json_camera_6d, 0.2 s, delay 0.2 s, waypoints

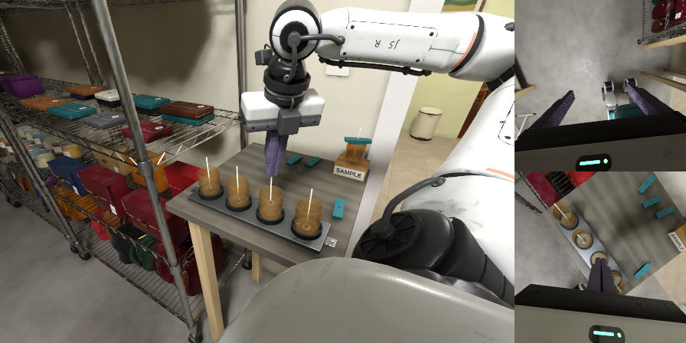R 30 -5 485, -7 69 72, 96 -14 22, 1. L -379 101 -55, 0 85 52, 48 -45 75, 128. Base. Head -61 31. Camera 387, 0 -86 -52
{"right": {"position": [0.030, -0.005, 0.485], "rotation": [-0.253, -0.713, 0.653, 0.965, -0.137, 0.225], "gripper": 0.001}, "left": {"position": [-0.379, 0.101, -0.055], "rotation": [-0.875, -0.251, 0.415, 0.485, -0.455, 0.747], "gripper": 0.128}, "base": [0.000, 0.000, 0.000], "head": [-1.063, 0.544]}

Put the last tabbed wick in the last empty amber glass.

{"right": {"position": [0.030, 0.021, 0.500], "rotation": [-0.256, -0.716, 0.649, 0.963, -0.133, 0.233], "gripper": 0.000}, "left": {"position": [-0.379, 0.101, -0.055], "rotation": [-0.874, -0.251, 0.415, 0.485, -0.454, 0.747], "gripper": 0.128}, "base": [0.000, 0.000, 0.000], "head": [-1.062, 0.544]}
